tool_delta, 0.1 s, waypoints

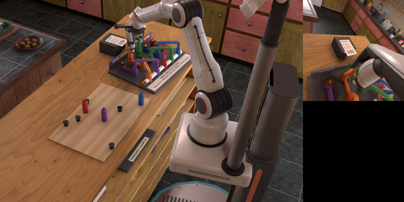R -65 1116 1731, -1 100 0, -18 0 98, 10, tips 12 44 176, 23 87 178, 9 64 89, -15 61 79, -31 59 72. Base. Camera 1234, 3 65 76, 100 -5 0

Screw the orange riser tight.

R502496475500500501503t501498499i500502499m500499501r500500500l501499500 B500500500
